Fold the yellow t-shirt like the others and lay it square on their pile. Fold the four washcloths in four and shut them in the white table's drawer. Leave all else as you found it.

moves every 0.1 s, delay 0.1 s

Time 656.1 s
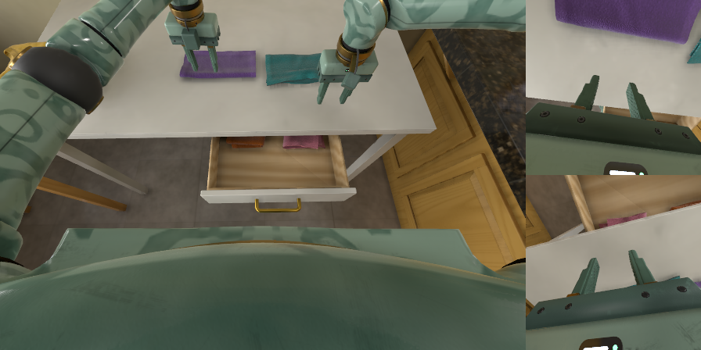C568 R547604348500600500400500500050e600527303 L462602371500600500600500494046e429555308 E500569

R485494533501503500500
R486495533501504500500
R488495533501504500500
R491497527
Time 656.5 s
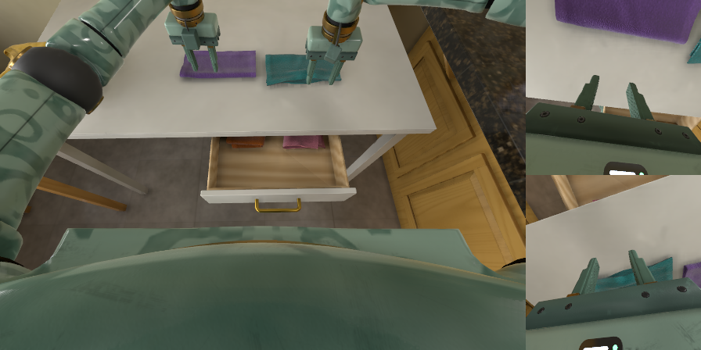C568 R541601362500600501400500505050e587528308 L462602371500600500600500494046e429555307 E500569

R493499518501502500500
R497499509
hold
hold
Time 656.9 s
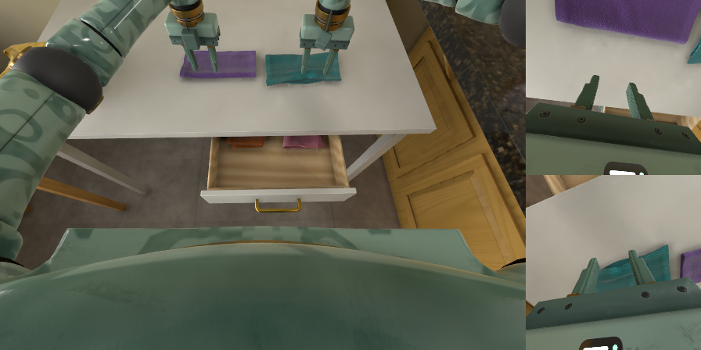C568 R539601367499600501400499507050e581529310 L462602371500600500600500494046e429555307 E500569

hold
B501500500
B503500500
B506500500
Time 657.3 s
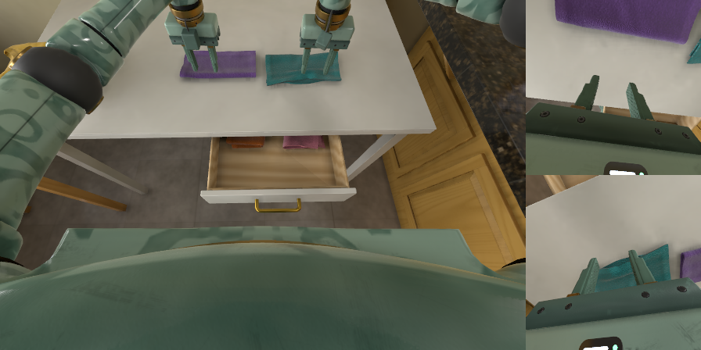C568 R539601368500600502400499507050e581529310 L462602372500600500600500494046e429555308 E500569

R500500500 B509500500
B512500500
B514500500
B516500500
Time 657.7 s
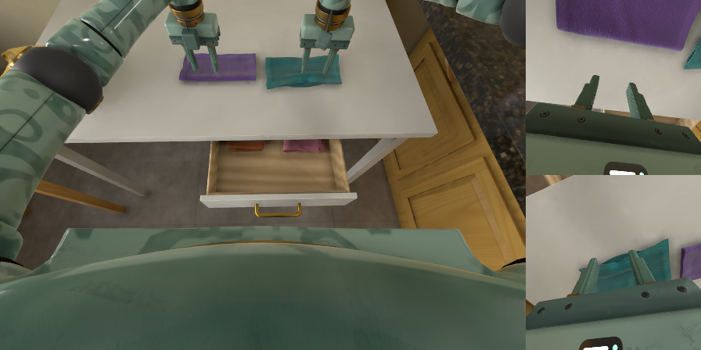C568 R539601368500600502400499507050e581529310 L462602371500600500600500494046e429555308 E500569

B518500500
B519500500
B520499500
B520499500
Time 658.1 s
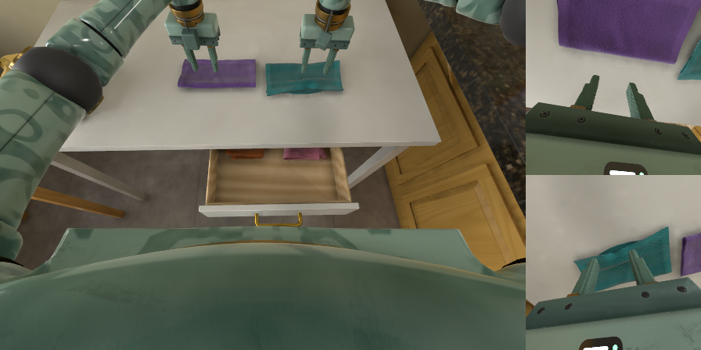C568 R539601368500600501400499507050e581529310 L462602371500600500600500494046e429555308 E500569

B520500500
B518500500
B517500501
B515500501
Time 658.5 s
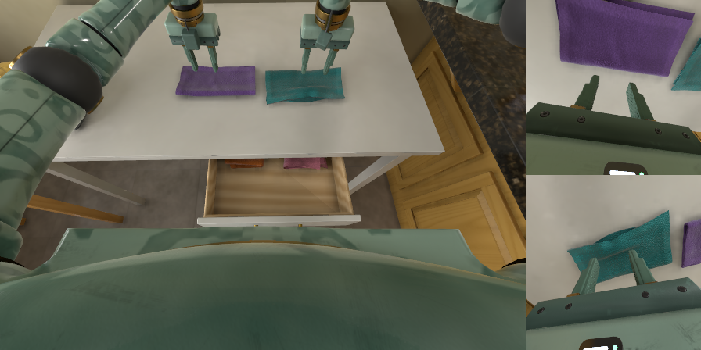C568 R539601368500600501400499507050e581529310 L462602371500600500600500494046e429555307 E500569

B513500500
B510500499
B507500500
B504500500
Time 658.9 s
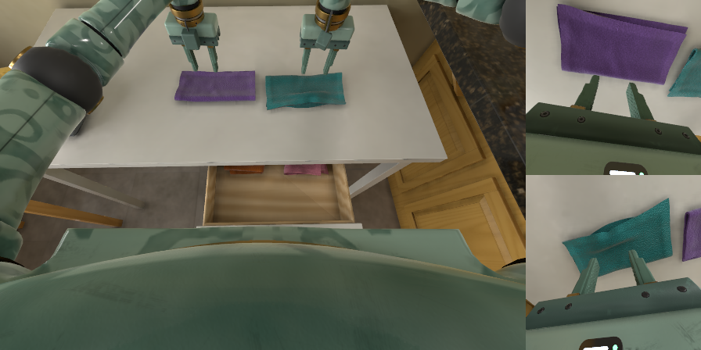C568 R539601367500600501400499507050e581529310 L462602371500600500600500494046e429555307 E500569

hold
hold
hold
L501503502501500500522
L501509506
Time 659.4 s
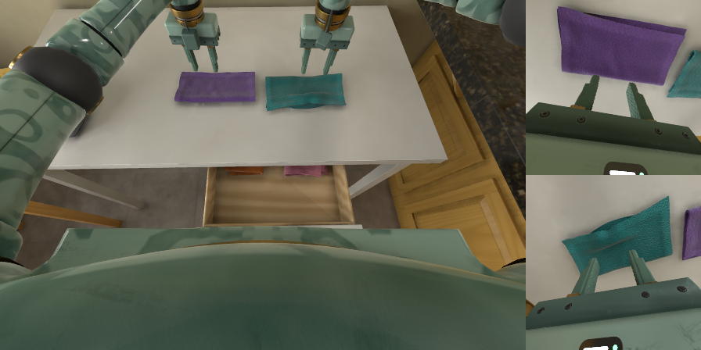C568 R539601368500600501400499507050e581529310 L462602372500600501600500494046e430555308 E500569

L502514509501500500500
L503517510502500500500
L503519509503500500500
L502520508503500500500
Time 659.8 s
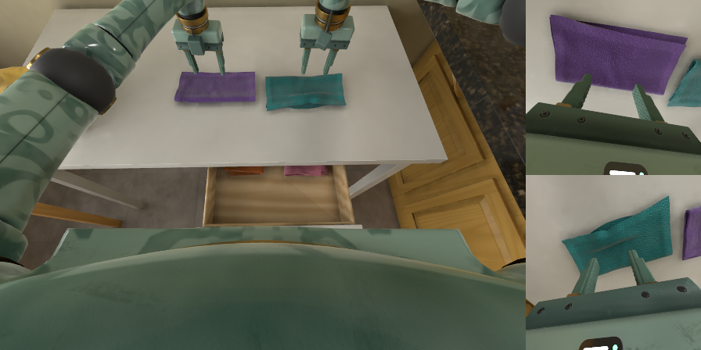C568 R539601368500600501400499507050e581529310 L463610376500600503600500494068e435557308 E500569

L502520507
L502521505502500500500
L502522504
L501521502
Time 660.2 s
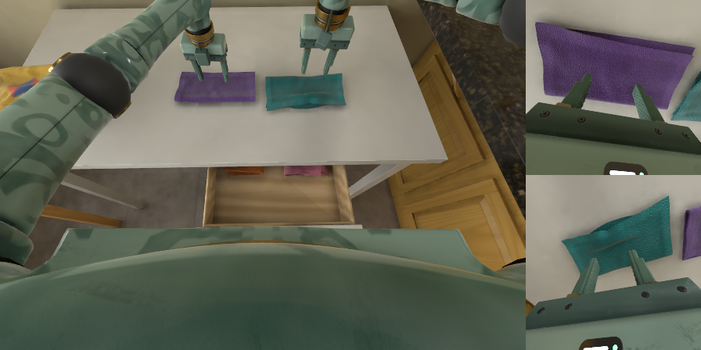C568 R539601368500600501400499507050e581529310 L463619379500600505600500494068e440558308 E500569

L501516501
L500511500
L500505500
L500501500500500500500
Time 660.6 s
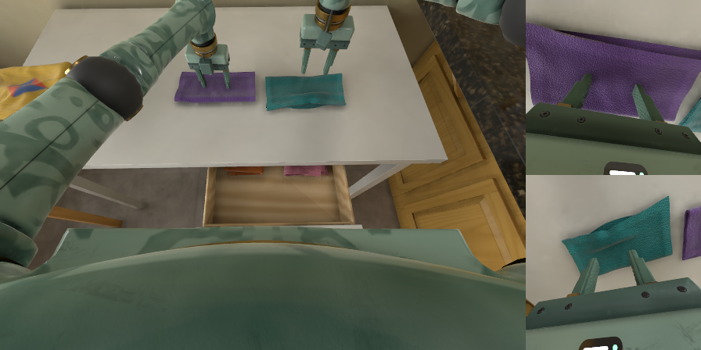C568 R539601368500600501400499507050e581529310 L464624380500600506600500494068e444559308 E500569

hold
hold
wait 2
L500501499
hold
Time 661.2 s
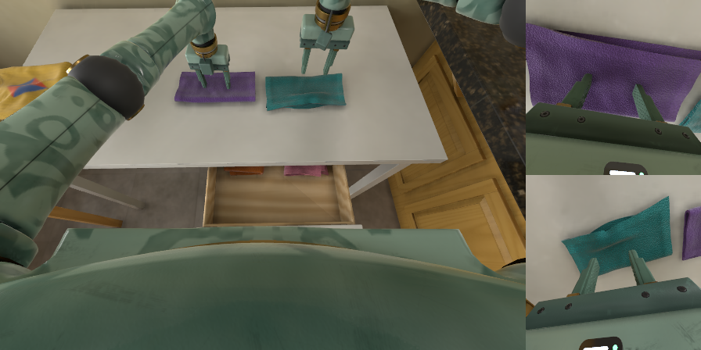C568 R539601368500600501400499507050e581529310 L464624380500600505600501494068e444559308 E500569

L500502500
hold
hold
L500502499
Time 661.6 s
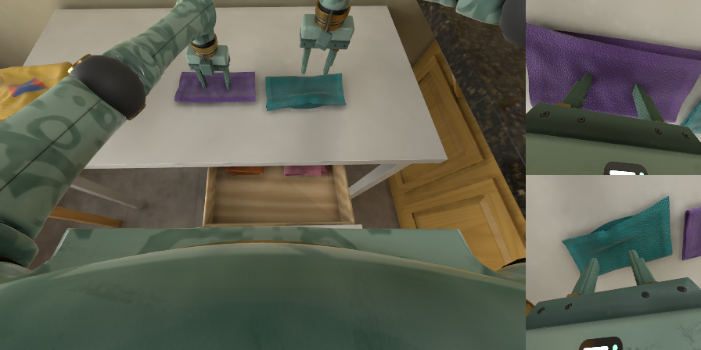C568 R539601368500600502400499507050e581530310 L464624380500600506600501493068e445559308 E500569

hold
L500502499
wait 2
L500503500500500500490
L500503500500500500490
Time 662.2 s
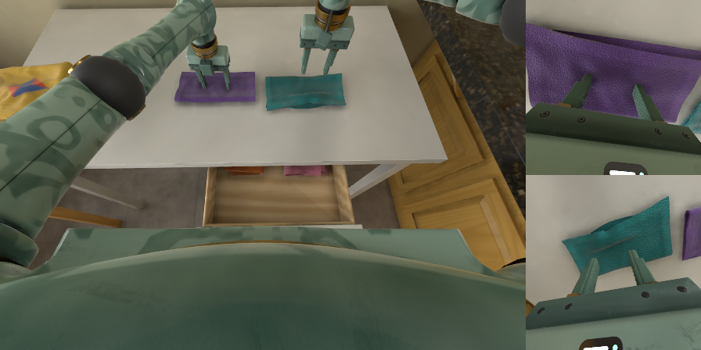C568 R539601368500600502400499507050e581530310 L464625380500600506600501493066e445559308 E500569

L500502499500500500490
L499502499500500500490
L499503499499500500490
L500503499499500500490
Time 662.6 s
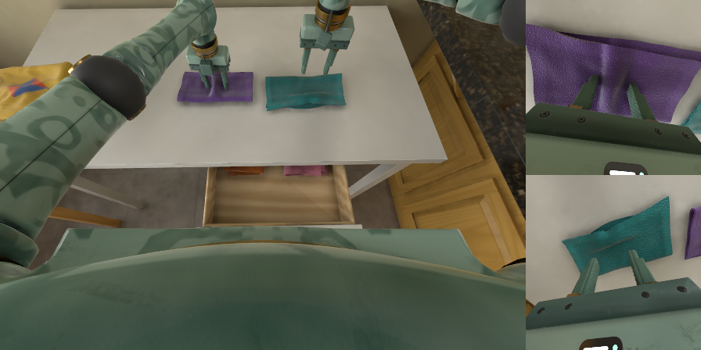C568 R539601368500600501400499507050e581530310 L464625380500600506600501493049e446558308 E500569

L500503499500500500490
L499502499500500500490
L499503499500500500490
L500503499500500500490
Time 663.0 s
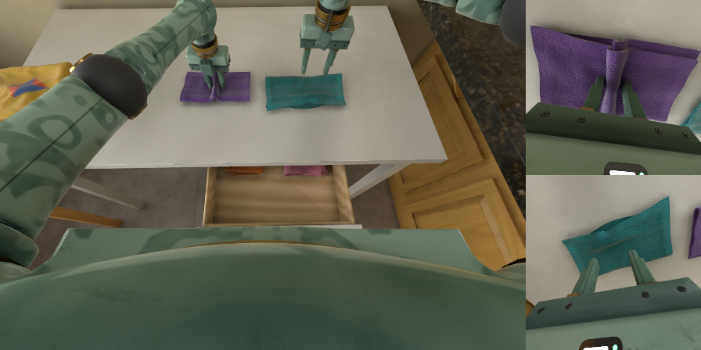C568 R539601368500600502400499507050e581530310 L464625380500600505600501493030e446558308 E500569

L500503499500500500490
L499503499500500500490
L499503499500500500490
L499503499500500499493
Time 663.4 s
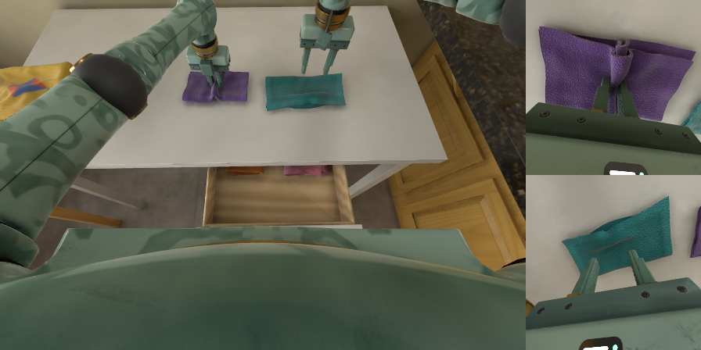C568 R539601368500600502400499507050e581530310 L464625380500600506600501493014e445558308 E500569

L500503499500500499493
L500503499499499500494
L500503499499499500494
L500503499500500500495
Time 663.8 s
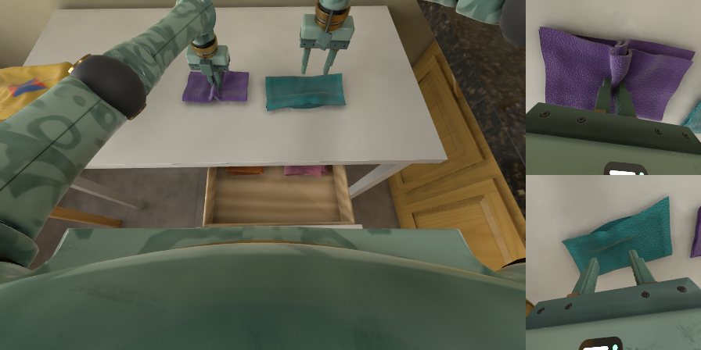C568 R539601368500600502400499507050e581530310 L464624380500600505600500494010e446558308 E500569

hold
hold
hold
hold
hold
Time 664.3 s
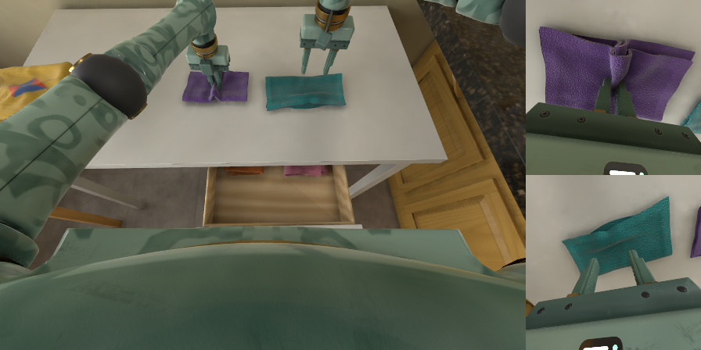C568 R539601368500600502400499507050e581530310 L464624380500600506600500493010e446558308 E500569

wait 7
L499494499
L499485499
L499474499
L499465498
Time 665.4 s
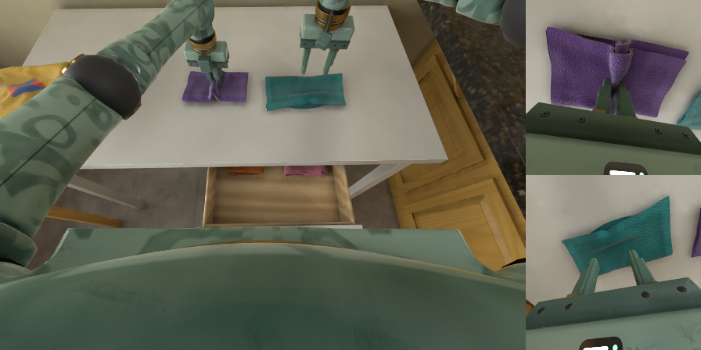C568 R539601367500600501400499507050e581529310 L464619380500600505600500493009e441558308 E500569

L499461497
L498462496
L498463494
L499464490
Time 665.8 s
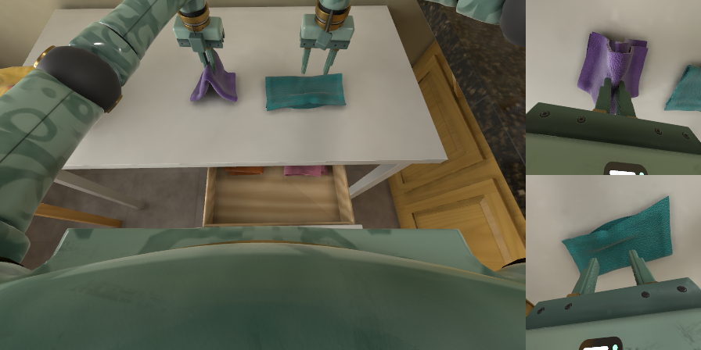C568 R539601368500600501400499507050e581529310 L463603378500600505600500493009e435555308 E500569

L497470482499499500500
L495476475499498500500e472498496
L494484469498497500500e468499493
L493489466498497500500
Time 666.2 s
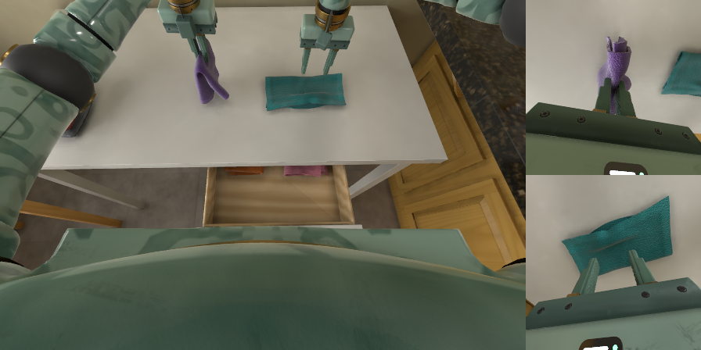C568 R539601368499600501400499507050e581529310 L462593368500600505600500496009e423554306 E500569

L493493464498498500500
L492495463497498500500
L492496462497498500500
L492497462497497500500
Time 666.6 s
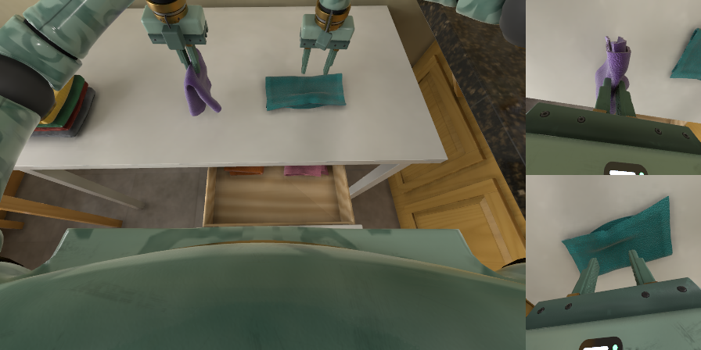C568 R539601368499600501400499507050e581529310 L458590352499600502600501498009e410553302 E500569

L493498462
L492499463498498499500e475499485
L492500463e477501484
L492502463e478500484
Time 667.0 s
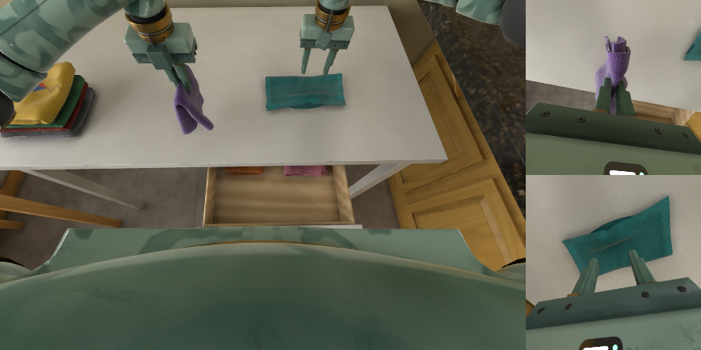C568 R539601368499600501400499507050e581529310 L455590336500600500600500501009e399553295 E500569

L492502464e479499484
L491503464
L492504463
L492504463
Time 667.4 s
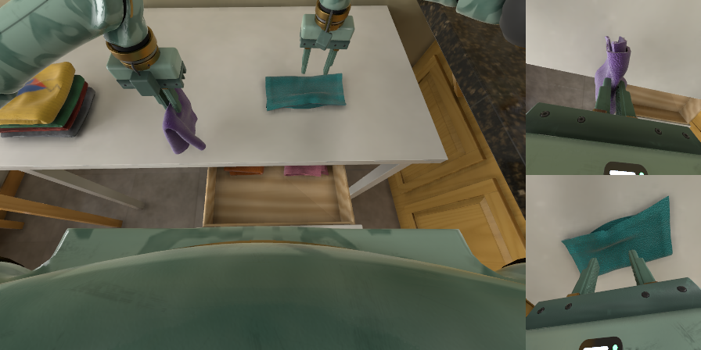C568 R539601368500600501400499507050e581529310 L451591321500600500600500501009e390552288 E500569

L493505463500500500500
L493506463
L494509464e486505481
L494513466
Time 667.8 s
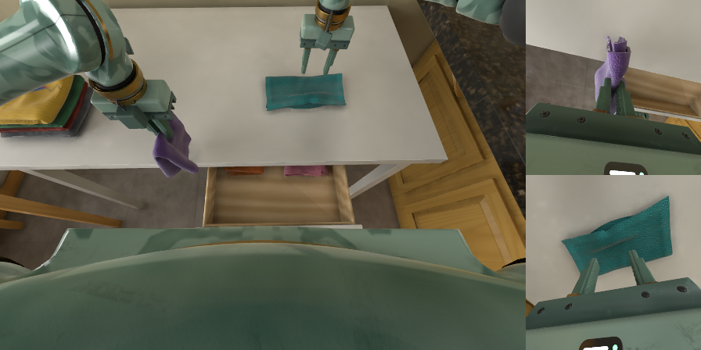C568 R539601368499600501400499507050e581529310 L449594306500600501600500500009e383552280 E500569

L495518468
L497520471
L498517477
L498512485
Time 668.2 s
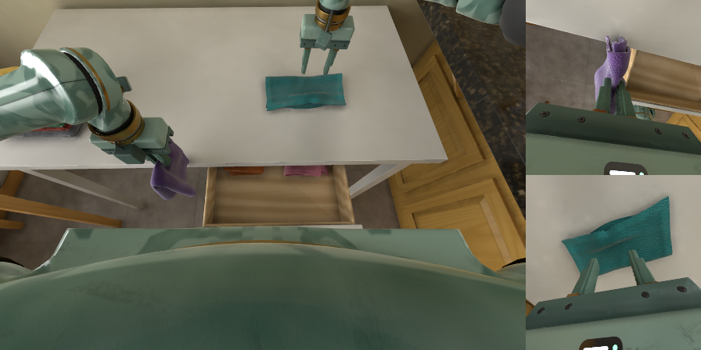C568 R539601368500600501400499507050e581529310 L447602294500600500600500501009e379556272 E500569

L499507493
hold
L500500500500499500500
hold
